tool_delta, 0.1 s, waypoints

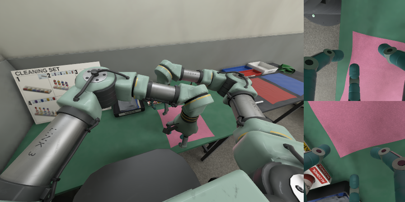R 53 443 410, -2 100 2, -57 0 -82, 67, tips 0 -52 147, 34 19 150, -29 17 147. L 130 444 225, -2 100 -2, -82 0 57, 44, tips 0 52 147, 25 -14 147, -9 -5 147. Base. Head -17 43. Camera 506, 0 69 73, 100 0 0

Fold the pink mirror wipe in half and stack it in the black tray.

R500500500500500498492t500501500i493496500m504498500 L500500500500499500499t500500500i500500500m500500500 B500500499 E500500
